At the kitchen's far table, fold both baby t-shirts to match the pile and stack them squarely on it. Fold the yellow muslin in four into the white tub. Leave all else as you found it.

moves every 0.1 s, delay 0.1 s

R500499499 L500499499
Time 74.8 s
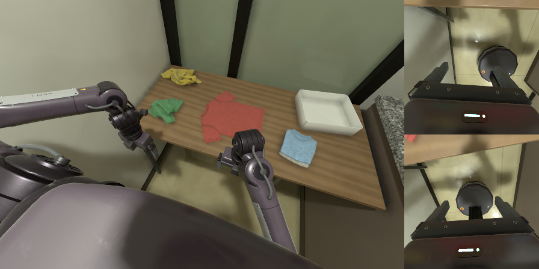C556 R527650305500600500592500460110e550626223 L436654331500600500592500460110e381557292 E523555

B502500500
B507501500
R501500499 L501499499 B514501500
B522502500
B529503500
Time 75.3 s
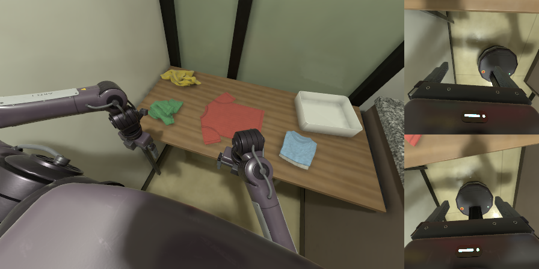C555 R528650306500600500592500460110e550626225 L436654332500600500592500460110e381557293 E523556

B535504500
B539504500
B544504500
B548504500
B551505500
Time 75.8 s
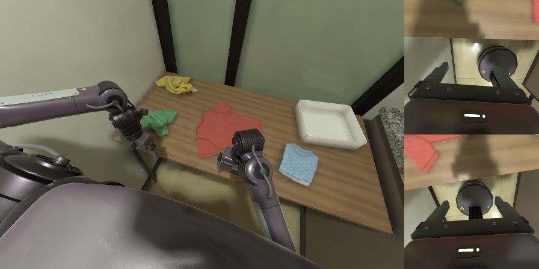C555 R528650306500600500592500460110e550626224 L436654331500600500592500460110e381557292 E523555

B553505500
B554505500
B554505500
B554505500
B553505501
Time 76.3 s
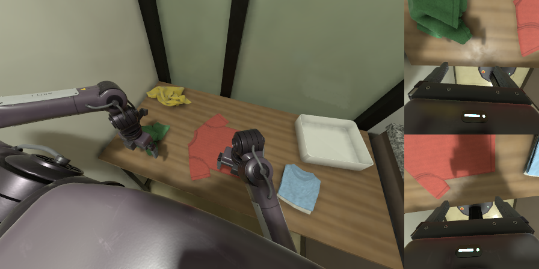C556 R527650305500600500592500460110e550626223 L436654331500600500592500460110e381556292 E523555

B550505501
B546504500
B542504500
B537503500
B531503500
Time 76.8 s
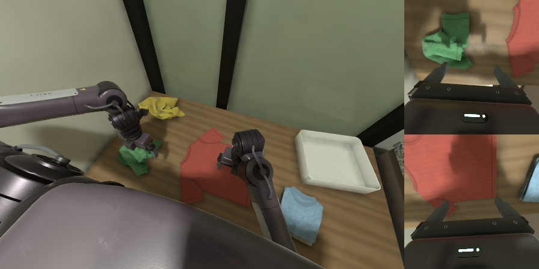C556 R527650305500600500592500460110e549626221 L436654330500600500592500460110e380556289 E523555

B525502500
B518502500
B511501500
hold
hold
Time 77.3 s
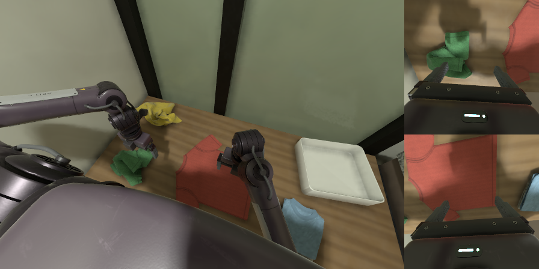C556 R527650305500600500592500460110e550626222 L436654330500600499592500460110e380556290 E523555

hold
hold
hold
hold
hold
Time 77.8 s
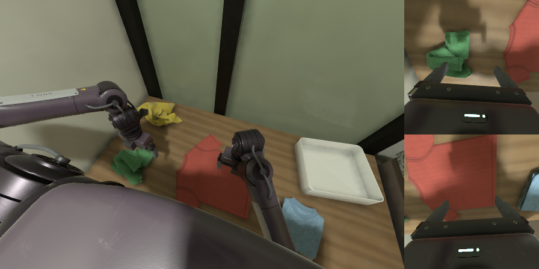C556 R527650305500600500592500460110e550626223 L436654331500600500592500460110e381557292 E523555

hold
hold
hold
E498501
E481507
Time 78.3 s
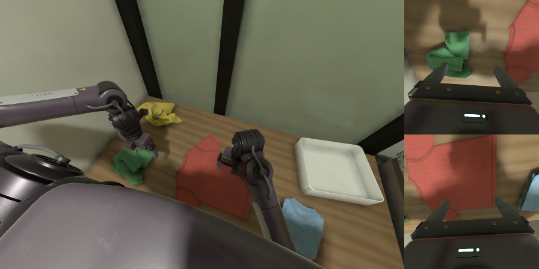C556 R527650305500600500592500460110e550626224 L436654331500600500592500460110e381556292 E523556

E453517
E427527
E416530
E429526
hold
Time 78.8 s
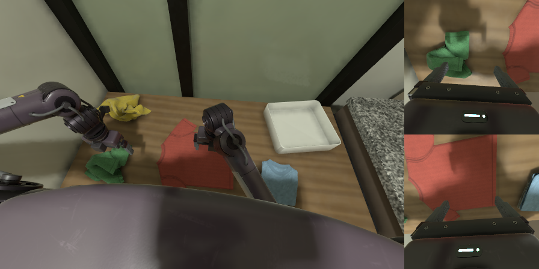C562 R504648313500600500599500489110e550624241 L409652310500600500599500489110e368555256 E506562

hold
hold
hold
hold
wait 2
R504501505500500500460 L509499508500500500460
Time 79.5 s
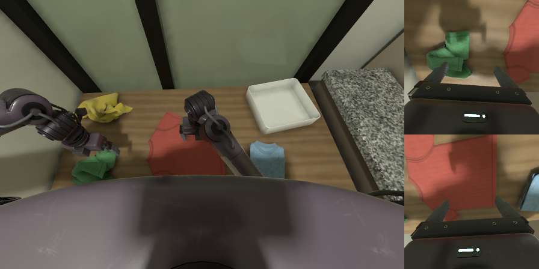C564 R495647314500600500600500500110e549624247 L401651301500600500600500500110e366554243 E500564

R506503511500499500460 L517500517500499500460
R507505514500499500460 L522501523500499500460e510541522
R508506515 L524501525e511529528
R509507515500499500460 L525501526e511516533
R509508515501499500460 L525502525501499500460e512507536
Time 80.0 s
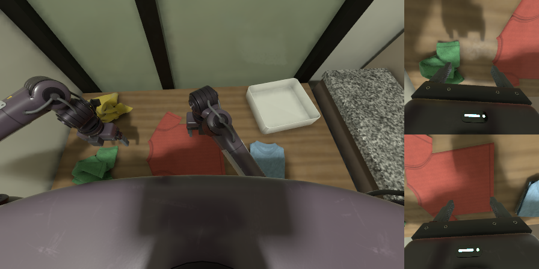C564 R499650321500600499600500501071e547623250 L413652313501600499600499501080e371570255 E500564

R509509516501499501468 L526504527501499501460e514505538
R509510517e492498505 L527505529e518506539
R508511518500499500500e491497507 L529506530500499500500e520504539
R508512517e494497509 L529508530e522500539
R509513517e496498509 L528509530500499500500e523496538
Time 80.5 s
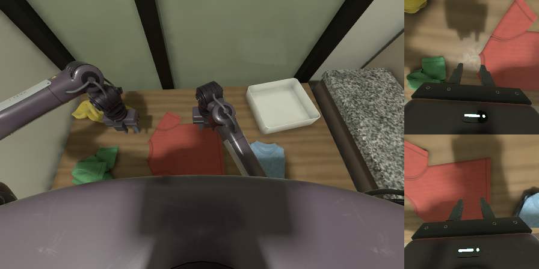C564 R503656331500600499600500503039e544622253 L427656329500600499600500502040e381572276 E500564

R509514517501499500500 L529509529e525492537
R508514516 L528510528501499500500e527493534
R507514515500499500500 L526511527e529494531
R506515514500499500500 L525512526501499500500e531496529
R506514514 L524512526
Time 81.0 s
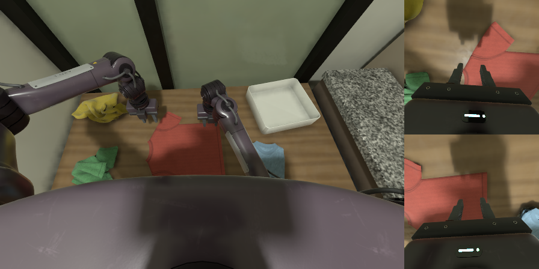C564 R506664339500600499600500504039e543621257 L440662344500600500600500504040e392569291 E500564

R506514512 L522513523500499500500
R505514511 L521514521
R505515509 L519516519
R504514508 L517518517
R503513507 L515519514
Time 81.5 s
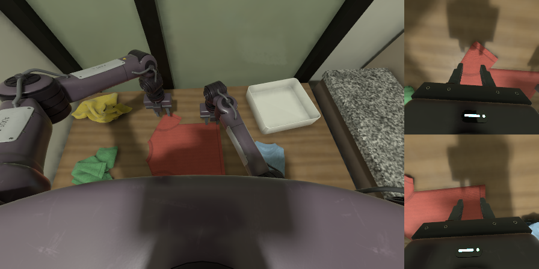C564 R509673347500600500600500505039e543619262 L452672358500600499600500505040e413573302 E500564

R503512506 L513517512501500500500
R502507503 L507510507
L502502501
hold
hold
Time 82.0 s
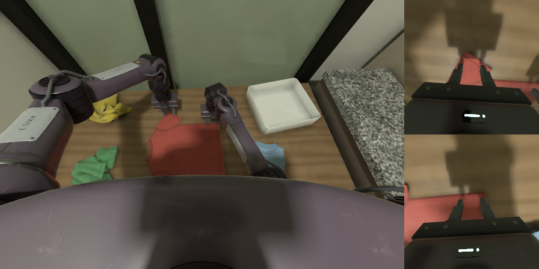C564 R509677348500600500600500505039e543618264 L456677361500600500600500505040e420575304 E500564

hold
hold
R502499499
L502499498
hold
hold
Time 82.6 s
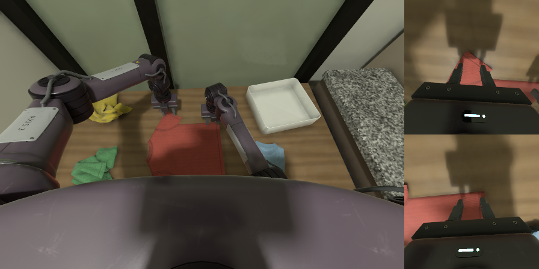C564 R510677348500600500600500505039e543619263 L456677361500600500600500505040e420575304 E500564

R501499499
hold
R501500499 L500500498
R500503499500499501500 L500503498
R500507499 L499506498
R500508499 L500508498
R500508499501500500500 L500509499
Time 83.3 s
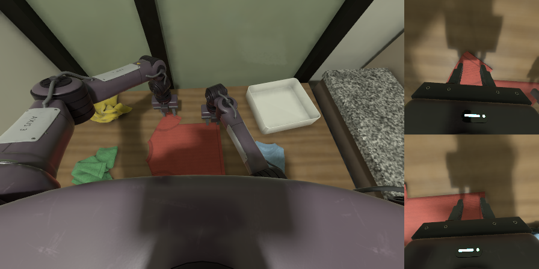C564 R510679348499600500600501505039e543619264 L456679361500600500600500505040e421577304 E500564

R500508499 L500508499
R500506499 L500505498500500500500
hold
hold
hold
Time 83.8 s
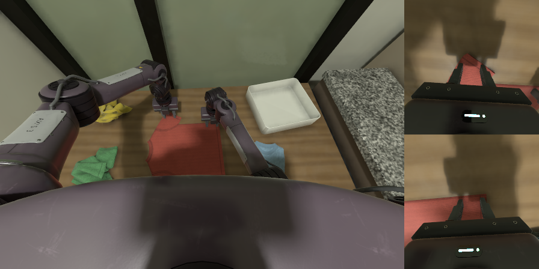C564 R509682348500600500600500505039e543619264 L455682361500600500600500505040e423578304 E500564

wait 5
R501500499
R501502499 L500501498
R501503499 L500502498
R501504499 L500502498
L500503498
hold
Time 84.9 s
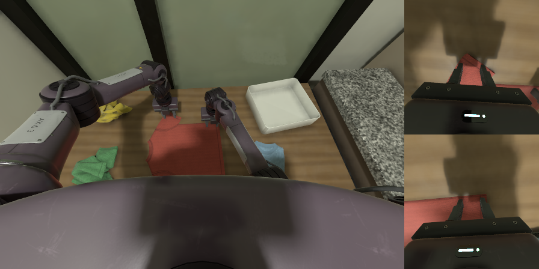C564 R509683349500600501600500506039e543618265 L455683361500600500600500505040e423578304 E500564

hold
hold
hold
R501503499 L500502498
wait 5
R500503499500500500494 L500502498500500500493
R499503499 L499502498
R499503498500500501490 L498502498499500500490
R498503498 L497503498
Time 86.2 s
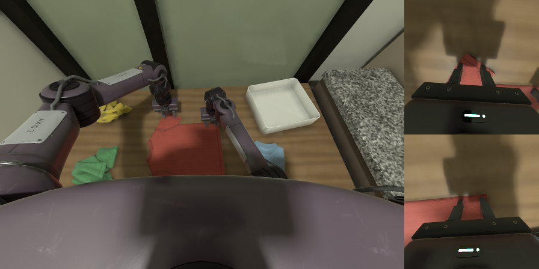C564 R509682349500600500600500505031e543618265 L455682362501600500600499505040e423578304 E500564

R498503498500500500494 L497502498500500501500
R498504498 L497502498500500501493
R498504498500500500495 L496503498500500501490
R498504498 L496503498
R498503498500499501494 L496503498500500500493
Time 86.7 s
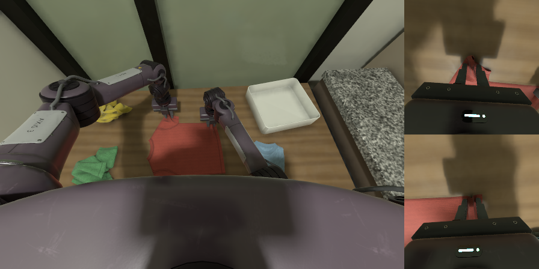C564 R508682349500600501600500505019e542618265 L454682362500600500600500505021e422578304 E500564

R497503498 L496503498
R497504498499500500495 L496503498500500501495
L495503498
R498504498500500500497 L496503498500500501497
R497504498 L496503498
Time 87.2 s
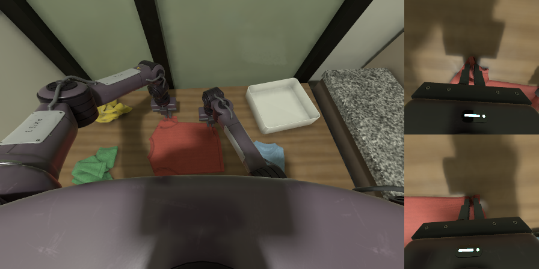C564 R507682349500600500600500506005e542618266 L453682362500600500600500505005e421578304 E500564

R498503498 L495503498
R498503498 L495503498
hold
L496503498
R499504498
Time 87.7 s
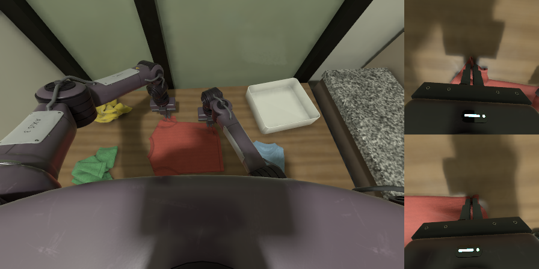C564 R506682349500600501600500506004e542618266 L452682361500600500600500505005e421578304 E500564

hold
L497502498
hold
hold
R500503498
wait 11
R500501498501500500500 L497498496501500501500
R500499497503501501500 L497493494502500501500
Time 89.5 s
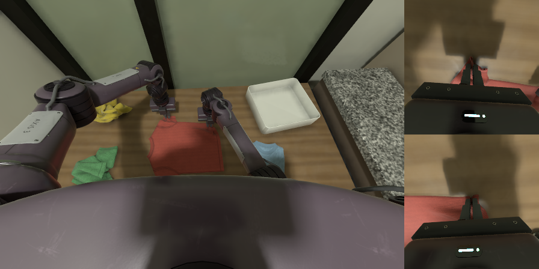C564 R506682349500600501600500506004e542618265 L452682361500600501600500505005e419578303 E500564

R500497497504501501500 L499488494504500500500
R501494496504500500500 L500485492505500500500
R502493496505501500500 L501484490505500501500
R502493496506501500500 L501485489505501501500
R501493496506500500500 L501485488506501501500
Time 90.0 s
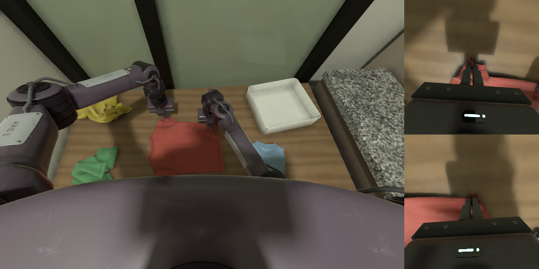C564 R506680347499600508600500504004e545620260 L452677357499600507600500505004e410576300 E500564

R501493495506501500500 L501486487506500500500
R501493495507501501500 L501486486507500500500
R502494493507500501500 L501487484507500501500
R502494493507500500500 L501487482507500501500
R501495493507500500500 L502489482507500500500
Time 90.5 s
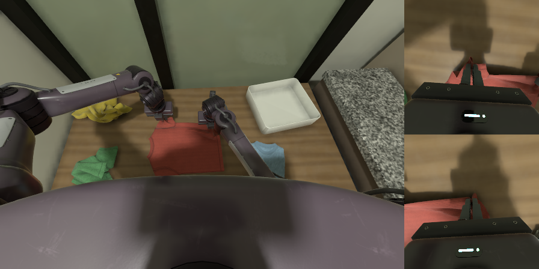C564 R506676345498598521600501504004e553623253 L452668349499598521600501504004e396573293 E500564

R501495493507500500500 L502490483506500500500e487495491
R501496492506500500500 L501491483506500501500
R501496493505500500500 L501492484505500501500
R502497494504500500500 L501495485504500500500
R501498496 L501496492
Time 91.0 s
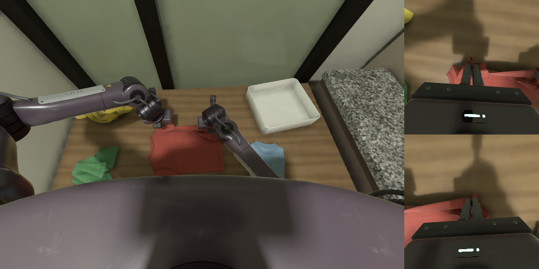C564 R506675342499595532600500504004e560623250 L453664341498595531600501505004e391572288 E500564

R501499498501500500500
hold
R501500500
hold
hold
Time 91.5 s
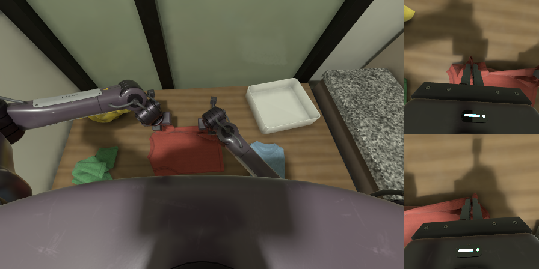C564 R506674341498594534600500504004e561623249 L453663340499594533600500505004e389572287 E500564

R503496499502500500500 L503496498502501501500
R506493499503500500500 L505493497504501501500
R508493500504500500500 L507492496505500500500
R508493500505500500500 L507492496505500500500
R507494500505500501500 L506493495505500501500
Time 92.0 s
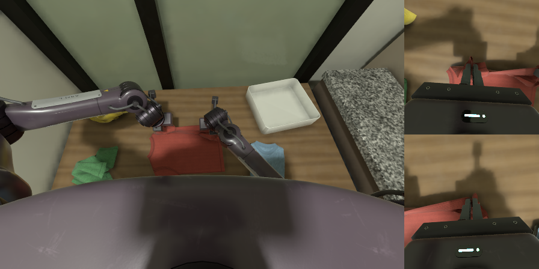C564 R508672341498592539600500504004e566622248 L455661339499592539600500504004e389572287 E500564

R506495499506500501500 L505495493506500501500
R505496499506500500500 L505497491507501500500
R503497499507500500500 L503499490507501500500
R502499497507500500500 L502501488507500501500
R502501495507500500500 L502504487507500501500
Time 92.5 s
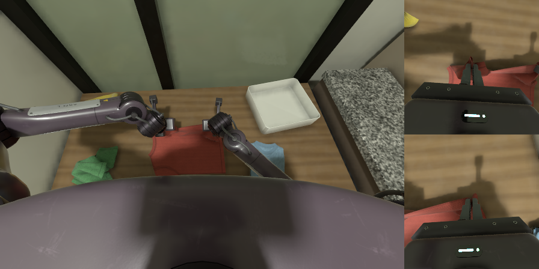C564 R511670341497587549600501504004e575620248 L457659335498587549600500503004e386573284 E500564

R501503494508500500500 L502507485507500500500e495499495
R501505492507501500500 L501510483507500500500e496496497
R501506490506501500500 L501511483507500500500
R501506490506500500500 L500512484507500500500
R501506490506500500500 L500513484506500500500
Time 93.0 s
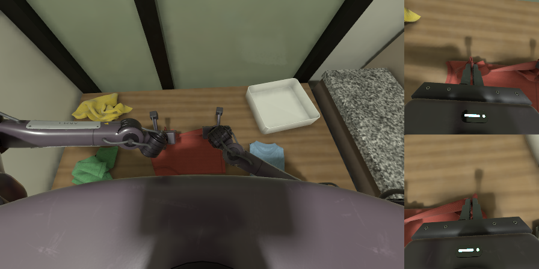C564 R511672338498581559600500503004e582617251 L458664328498581559600500504004e385572282 E500564

R501506492505500500500 L500511486504500501500
L500506492502501501500
R501501498 L500502497
L500500498501500500500
hold
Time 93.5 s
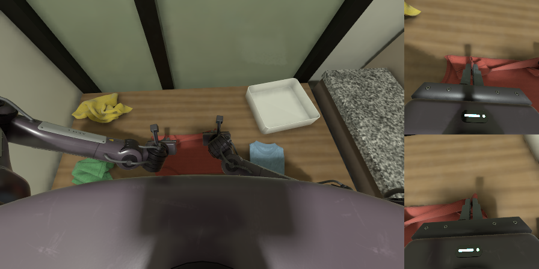C564 R511674335497577564600500504004e584616252 L457668322498577564600501503005e389569288 E500564

L500499499500500500500
hold
hold
R501500499503500500500e503499504 L501502498502500500500
R501501499505500501500e503498506 L500504498505500500500
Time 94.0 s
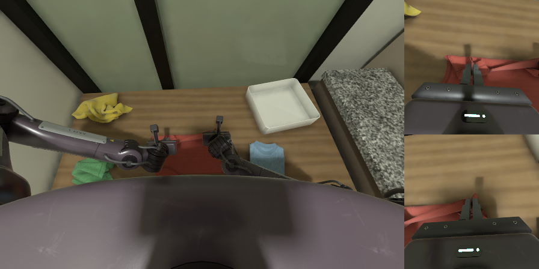C564 R511674335497577564600500504004e585616252 L458668323498576565600500503005e389569288 E500564

R501501500506500501500 L501504499506500500500e518501516
R501501500507500500500 L501504499507500500500e515512508
R501501499508500500500 L503505497507500500500e510528497
R500501499508500500500 L499504498508500501500e506539486
R500501499508501500500 L496504497508499501500e509535488
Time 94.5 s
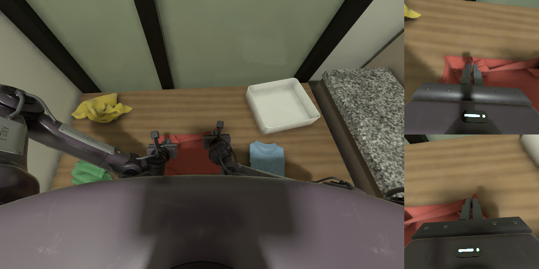C564 R511675334496569573600501504004e585615254 L458671322498569572600499503004e397574293 E500564

R500501499508501500500 L497504498508499501500e516527496
R501501499507500500500 L500504499508500501500e517522499
R502501500506500500500 L500503499506500500500e514516498
R501500500504500500500 L500501498504499500500
hold
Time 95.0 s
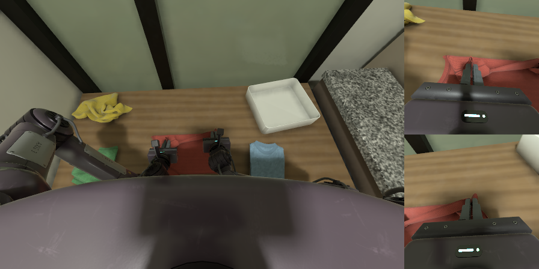C564 R511676335497558582600500504004e583616254 L457673322497558581600500504005e405589290 E500564

hold
hold
R500499499500500500535
hold
R501500499
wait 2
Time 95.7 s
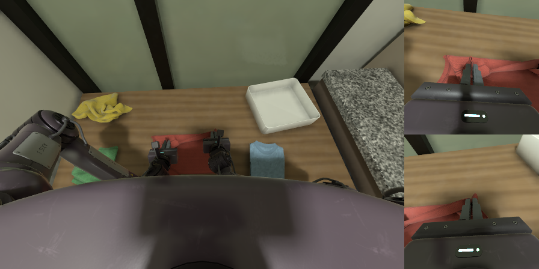C564 R511676335496557582600500504004e583616254 L457673322497557582600500504005e405589291 E500564

hold
hold
hold
hold
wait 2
R500499499
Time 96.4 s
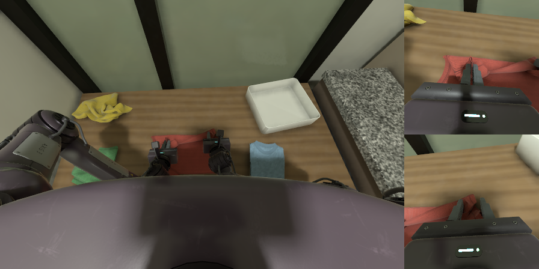C564 R511676335497557582600500504039e583616254 L457673322496557582600500504004e405589291 E500564

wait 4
R499500499
hold
hold
R500499499500500500495
R501497500498497500500
R501495500496495499500
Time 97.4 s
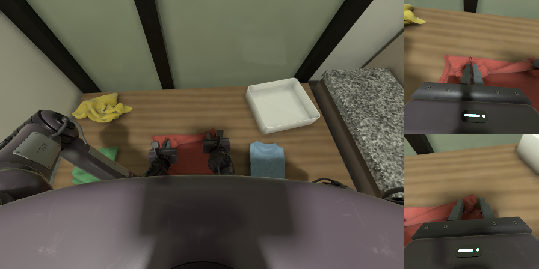C564 R510676334496558582600500505039e583616254 L457673322496557582600500504004e405589291 E500564

R502494500495493498500
R502493500494492498500
R502493501493491498500
R501494501493491498500
R501494500493491497500
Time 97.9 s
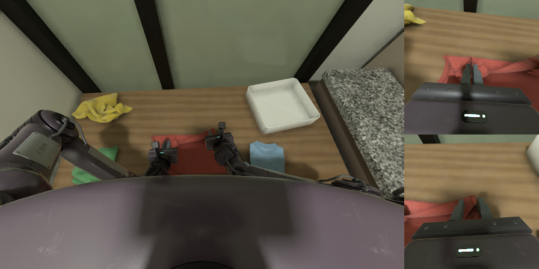C564 R511673335486568572598498521034e593610255 L457673322496557582600500504004e405589291 E500564

R501493500493490497500
R501493500492490498500
R501494500492489498500e507494501
R501494500492488497500
R501495500491488497500
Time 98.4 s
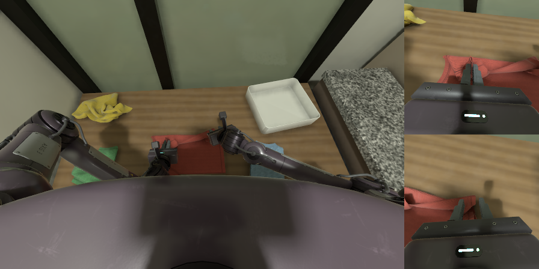C564 R512670336478577560592497538034e597607254 L457673322496557582600500504004e405589291 E500564

R500497499490488497500
R500497499491488496500
R500498499491487496500
R500499500491487496500
R501501500493487494500
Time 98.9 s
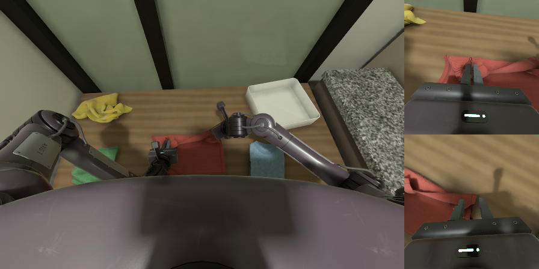C564 R512668337472587540581499559034e594609258 L457673322496557582600500504004e405589290 E500564

R500501500496486493500
R500500501497485493500
R500500501496485493500
R500500501496486493500
R500501502497486493500
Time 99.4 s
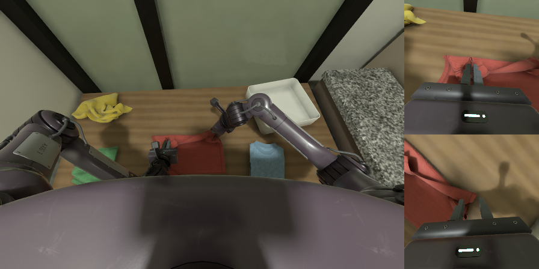C564 R512668338474593525562496578034e588608269 L457673322496557582600500504004e405589290 E500564

R500501502497486493500
R500500502497487493500
R500500501497487493500
R500501501497487494500e489489522
R499501502497487494500e491484524
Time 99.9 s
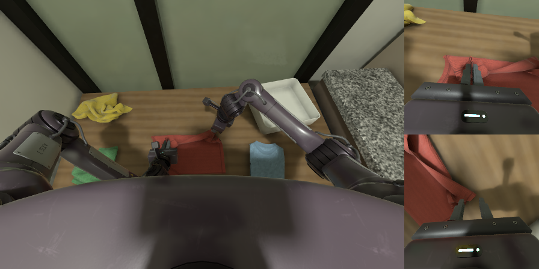C564 R512669339482597514539494592034e581605279 L457673322496557582600500504004e405589290 E500564

R500501502497488494500e491483524
R499501502498489494500e490483522
R499501501498489494500e490484520
R499501502498489495500e489484518
R499502502497490495500e488485516
